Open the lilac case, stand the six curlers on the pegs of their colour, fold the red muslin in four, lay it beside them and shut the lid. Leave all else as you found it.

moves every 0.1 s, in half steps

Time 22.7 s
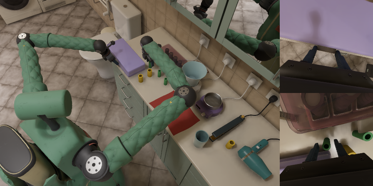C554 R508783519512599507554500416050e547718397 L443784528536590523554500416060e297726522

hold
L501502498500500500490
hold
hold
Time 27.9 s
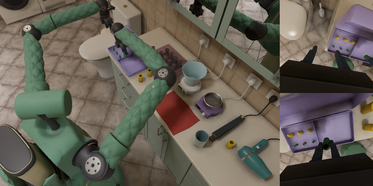C554 R460764532512599507554499416024e520706420 L429752582509599506560500420060e311713524

R444502574 L418520547498496504500e471526498
R463500548 L444512531e487516500
R483498523 L473502513501498503500e501510503
hold
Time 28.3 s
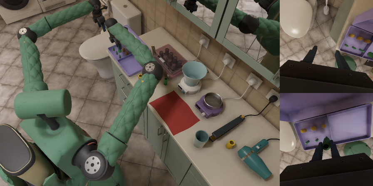C554 R451765544512599507553500416024e508708429 L416756591507600505561500421060e304716522

R501496498502498501500
R501496498
L498498499
hold
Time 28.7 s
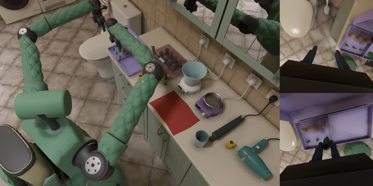C554 R451765545511599508554500416024e508708430 L415756590507600506562500421060e304716522

hold
hold
R501494494
hold
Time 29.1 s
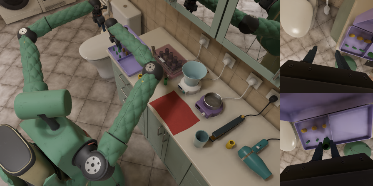C554 R451765544511599508554500416024e508708429 L415756590507600506562500421060e304716522

hold
hold
R497516496
R495532497500502500500
